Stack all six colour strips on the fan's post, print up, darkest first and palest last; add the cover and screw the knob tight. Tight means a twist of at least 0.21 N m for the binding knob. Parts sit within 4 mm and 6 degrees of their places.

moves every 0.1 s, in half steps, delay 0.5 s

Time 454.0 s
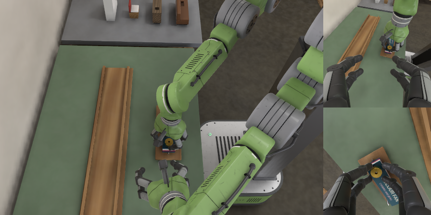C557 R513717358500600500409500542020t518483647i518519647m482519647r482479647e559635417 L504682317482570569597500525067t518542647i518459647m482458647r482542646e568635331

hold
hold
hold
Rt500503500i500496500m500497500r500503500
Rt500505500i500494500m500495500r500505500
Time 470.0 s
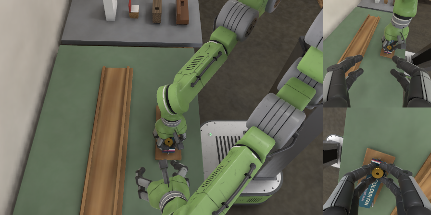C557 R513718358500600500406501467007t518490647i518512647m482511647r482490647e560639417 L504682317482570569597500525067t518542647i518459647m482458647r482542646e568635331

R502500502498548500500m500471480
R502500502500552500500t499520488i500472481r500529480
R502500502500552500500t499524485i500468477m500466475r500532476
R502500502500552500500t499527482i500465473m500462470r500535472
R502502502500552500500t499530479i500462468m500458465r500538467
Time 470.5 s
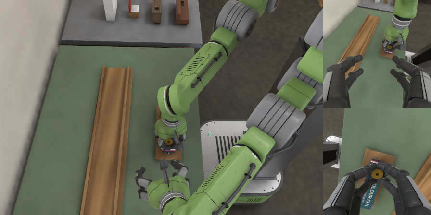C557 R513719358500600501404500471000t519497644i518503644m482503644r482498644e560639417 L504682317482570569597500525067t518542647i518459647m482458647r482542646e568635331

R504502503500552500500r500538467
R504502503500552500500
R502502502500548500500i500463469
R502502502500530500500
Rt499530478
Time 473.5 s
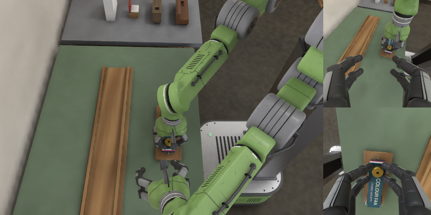C557 R513717358500600500402500482019t518483647i518518646m482518647r482477648e560637417 L504682317482570569597500525067t518542647i518459647m482458647r482542646e568635331

Rt500503500i500497500m500498500r500503500
Rt500506500i500495500m500495500r500505500
Rr500505500
Rt500506500i500495500m500495500r500505500
Rt500506500i500495500m500495500r500505500
Rt500506500i500495500m500495500r500505500
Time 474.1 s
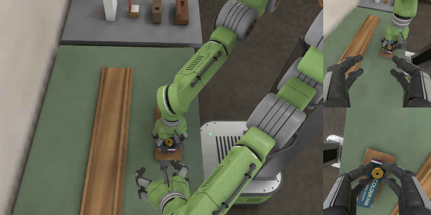C557 R513718358500600501406501466018t518483647i518517647m482517647r482483647e560639417 L504682317482570569597500525067t518542647i518459647m482458647r482542646e568635331

Rt500500499i500495500m500495500r500505500
Rt500499499i500494500m500499500r500506500
Rt500509496i500489495m500489495r500510495
Rt500523488i500473483m500473483r500527483
Rt500528485i500466476m500466477r500534476
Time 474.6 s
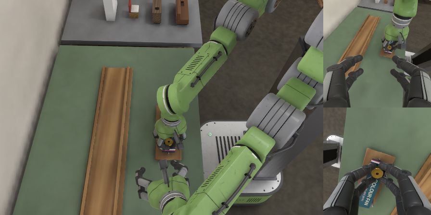C557 R513718358500600500406501466002t518492647i518510647m482510647r482490647e560639417 L504682317482570569597500525067t518542647i518459647m482458647r482542646e568635331

R502502502t499524486
R502504502498502502500
R502504502500520502500
R502504502500540500500t499525483i500463473m500465475r500536474
R502502502500550500500t499526481i500461469m500462470r500539469
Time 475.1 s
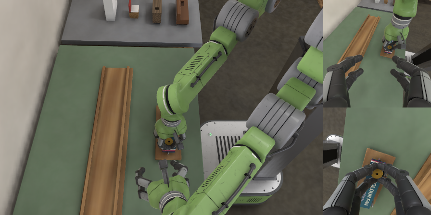C557 R513718358500600501406501467000t519497645i518506646m482505645r482495645e560639417 L504682317482570569597500525067t518542647i518459647m482458647r482542646e568635331

R502502502500550500500t499528479i500458465m500459466r500542465
R504502503500552500500
R504502503500552500500m500461468
R504502503500552500500
R506502503500552500500m500459467
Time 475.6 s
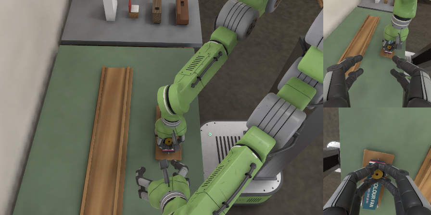C557 R513719358500600500401500488000t520499644i518505645m482503644r482497644e560638417 L504682317482570569597500525067t518542647i518459647m482458647r482542646e567635331

R506502501500552500500
R506502501500550500500
R504502501500532500500t496525481
R504502501500514500500
Rr500538467
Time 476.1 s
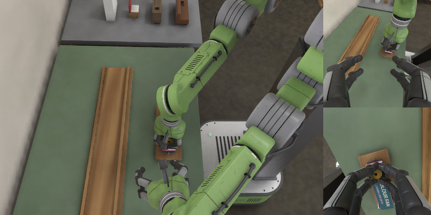C557 R513719358500600500405500533000t521500644i518505645m482505644r482498644e559636417 L504682317482571569597500525067t518542647i518459647m482458647r482542646e567635331

Ri500458464m500459466
Rt496524483i500458465m500459466r500537468
Rt496516489i500468476m500468477r500528479
Rt497498499i500491493m500491494r500505495
Rt497483504i500509500m500510501r500486502
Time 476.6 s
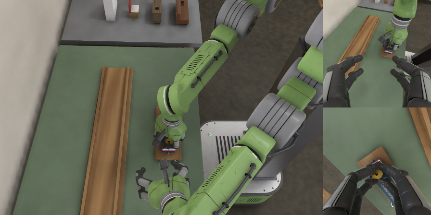C557 R513719358500600500416500554000t522502642i518505646m482505645r482499644e560636417 L504682317482570569597500525067t518542647i518459647m482458647r482542646e567635331

R502504502t497483505i500511501m500511502r500484504
Rt498487504m500512503r500482505
Rt498495502i500511503m500511503r500485504
Rt499498500i500509502m500510502r500487503
R504502503500498500500m500509502r500487503
R506494503500488498500i500507502r500487503
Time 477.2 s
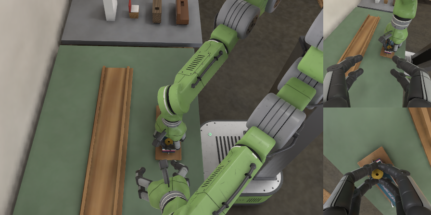C557 R513719358500600500416500554000t521492644i518506644m482507644r482497642e560636417 L504682317482570569597500525067t518542647i518459647m482458647r482542646e567635331

R506486503500474498500m500506502r500487503
R504486501500446500500i500499500m500502501r500487503
R504494501498422500500i500496499m500497499
R504498503500408500500m500495499r500498500
R501500504500410500500r500505499
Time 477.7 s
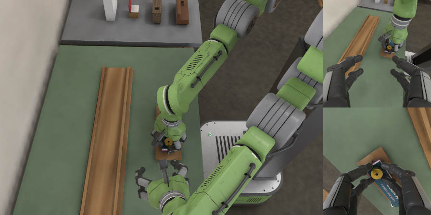C557 R513718358500600500414500551021t519483646i518520647m482519647r482485646e559635417 L504682317482570569597500525067t518542647i518459647m482458647r482542646e567635331

R502502502500428500500r500508499
R502506502500450500500r500508499
R502506502500474500500
Re505552507
hold
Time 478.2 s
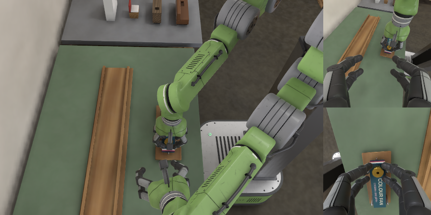C557 R513717358500600500401500489019t519483646i518518647m482518647r482475648e560637417 L504682317482570569597500525067t518542647i518459647m482458647r482542646e568635331

hold
Rt500504500i500495500m500496500r500506499
hold
Rt500504500i500495500m500495500r500506500
Rt500504500i500495500m500495500r500505500
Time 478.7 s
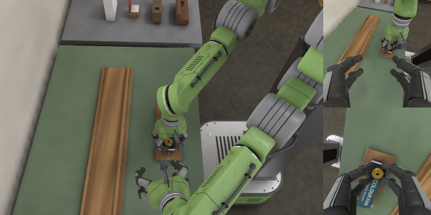C557 R513718358500600500406500466019t519483646i518517647m482516646r482482647e560639417 L504682317482570569597500525067t518542647i518459647m482458647r482542646e568635331

Rt500504500i500495500m500495500r500505500
Rt500504500i500495500m500495500r500505500
Rt500504500i500494500m500495500r500505500
Rt500504501i500500499m500494500r500500499
R502500502t500505500r500499499
R502504502t500512494i500480490m500480490r500520490
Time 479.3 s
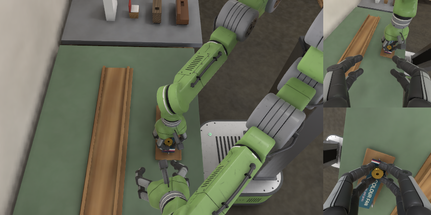C557 R513718358500600500406500466005t519489646i518510647m482511647r482490647e560639417 L504682317482570569597500525067t518542647i518459647m482458647r482542646e568635331

R502506502500510500500t500524484i500463476m500464474r500537476
R504506503500530500500t499532475i500454462m500455460r500546462
R504502503500546500500t499531477i500455463r500545463
R504502503500550500500t499528479m500457463
R502502502498552500500i500457465
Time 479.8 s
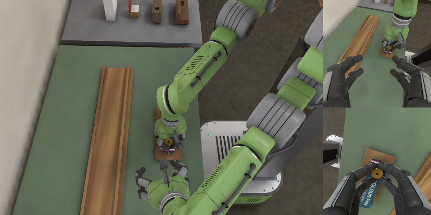C557 R513718358500600500406500466000t519493647i518509646m482508648r482491647e560639417 L504682317482570569597500525067t518542647i518459647m482458647r482542646e568635331

R502502502498552500500t498527480i500457464m500458464
R502502502500552500500r500541466
R504502503500552500500
R504502503500552500500
R506502501500552500500i500457463
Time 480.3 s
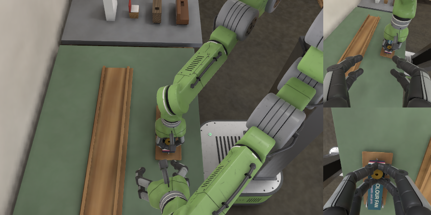C557 R513719358500600501400500497000t520498644i518504645m482504645r482497644e559637417 L504682317482570569597500525067t518542647i518459647m482458647r482542646e567635331

R506504501500542500500
R506504499500524500500i500457462m500455462r500539466
Rt497525482
hold
hold
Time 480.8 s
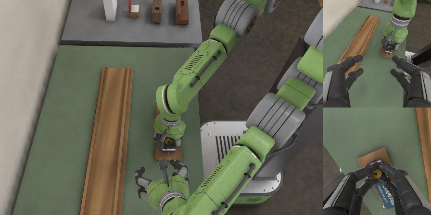C557 R512718358500600500411500545000t521500643i518504646m482506646r482500644e559636417 L504682317482570569597500525067t518542647i518459647m482458647r482542646e567635331

Rt498522485i500459466m500457466r500535471
Rt499508495i500477484m500475484r500517488
Rt499490502i500501497m500499497r500493500
Rt498484504i500511500m500509500r500483503
hold
Rt499491503i500510502r500485505
R502502502t499496501i500509502m500507502r500490503
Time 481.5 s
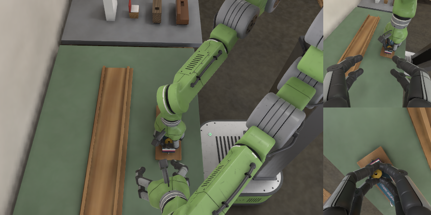C557 R513718358500600500416500553000t521500642i518505647m482508647r482500643e559635417 L504682317482570569597500525067t518542647i518459647m482458647r482542646e567635331

Rt499499501m500506502r500490503
R501498504500494500500t499500500i500507502m500506502r500489503
R504488503500482500500m500506502r500488503
R504486501500460500500i500503500m500505501r500488502
R504490501498434500500i500498500m500500499r500491502 L504498503
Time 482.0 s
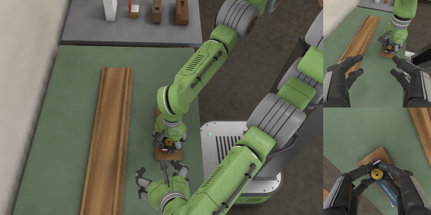C557 R513719358500600500416500554013t519484646i518513646m482513645r482489645e559635416 L504682317482570569597500525067t518542647i518459647m482458647r482542646e567635331

R504496503500414500500i500497499m500498499r500498500
R501498504500406500500m500497500r500503500
R502500502500418500500m500498500r500506499
R502506502500440500500i500499500r500506499
R502506502500462500500
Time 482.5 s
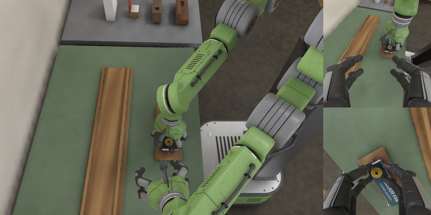C557 R513717358500600500407500536021t518483647i518520647m482520647r482478648e560636417 L504682317482570569597500525067t518542647i518459647m482458647r482542646e568635331

hold
hold
hold
Rt500505500i500495500m500495500r500506500
hold
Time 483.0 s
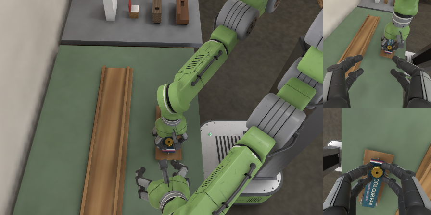C557 R513717358500600500404500473019t518483647i518518647m482517647r482481647e560638417 L504682317482570569597500525067t518542647i518459647m482458647r482542646e568635331

Rt500505500i500495500m500495500r500506500
Rt500505500i500495500m500495500r500506500
Rt500505500i500495500m500495500r500506500
Rt501500500i500495500m500495500r500506500
R502500502i500499500m500494500
R502504502t500508496i500489495m500490495r500511494
